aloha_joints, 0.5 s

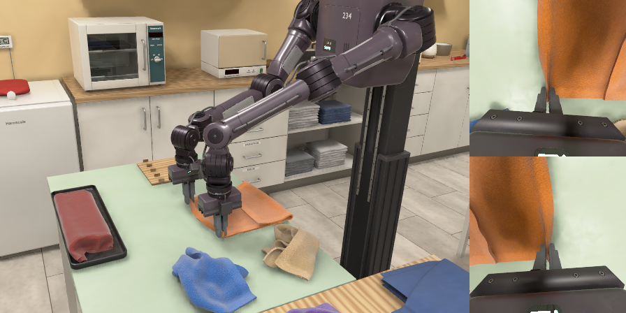R joints 35 -6 -11 42 -14 -80 -63, 584 -99 816, -5 0 -100, 100 -1 -5, 5. L joints 69 -1 -119 26 -60 16 37, 575 117 815, -5 0 -100, -100 0 5, 5. Torso joints 856. Base. Camera 1045 1099 1482, -43 -82 -38, -89 45 2
[1.208, -0.023, -2.085, 0.458, -1.046, 0.279, 0.639, 0.04, 0.610, -0.104, -0.197, 0.736, -0.239, -1.393, -1.105, 0.05, 0.856, 0.000, 0.000, 0.000]

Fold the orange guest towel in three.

[1.335, 0.297, -1.908, 1.097, -1.109, -0.022, 0.832, 0.05, 0.385, -0.084, -0.194, 1.209, -0.296, -1.600, -1.052, 0.05, 0.856, 0.000, 0.000, 0.000]
